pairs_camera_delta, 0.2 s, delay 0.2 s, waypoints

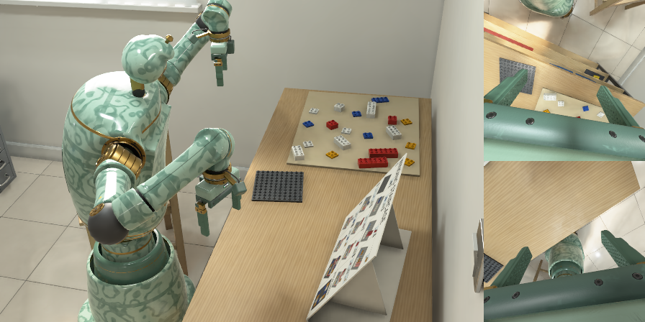R -50 137 1439, 5 83 56, -61 47 -64, 110. L -64 -283 1925, 5 83 55, 7 -56 83, 110. Base. Camera 1144, -5 -83 -56

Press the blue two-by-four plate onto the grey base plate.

R: position x=+0 y=+0 z=+0 | L: position x=+0 y=+0 z=+0 | base forward=+25 left=+30 turn_left=-3.6
